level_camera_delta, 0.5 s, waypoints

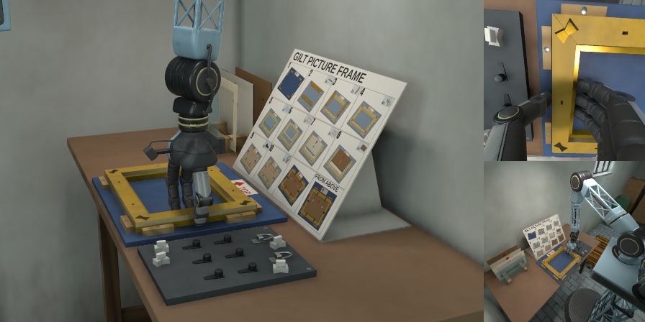R -96 514 1235, -1 100 1, -36 -1 93, 38, tips 0 -32 176, 30 29 178, 0 29 178, -30 29 178. Base. Camera 538, 0 31 95, 100 0 0

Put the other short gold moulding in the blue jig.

R500498498500500501509t500494500i500506500m500506500r500506500 B500500500
